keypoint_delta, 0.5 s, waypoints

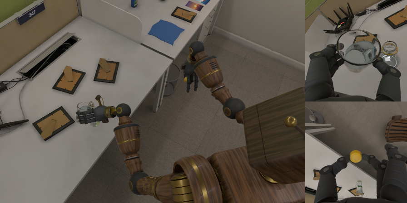R 294 1051 896, 0 100 0, 29 0 -96, 24, tips 0 -22 144, 23 77 146, 0 19 146, -23 77 146. L -254 1116 669, -87 47 16, 41 51 75, 67, tips 0 45 145, 23 -39 146, 0 -39 146, -23 -38 147. Camera 2086, 8 82 57, 100 -9 0

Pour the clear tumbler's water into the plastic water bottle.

R500500498503499487495499515t500528487i500500500m500460477r500500500 L504497508491494478505501506t500468493i500518497m500519497r500518497
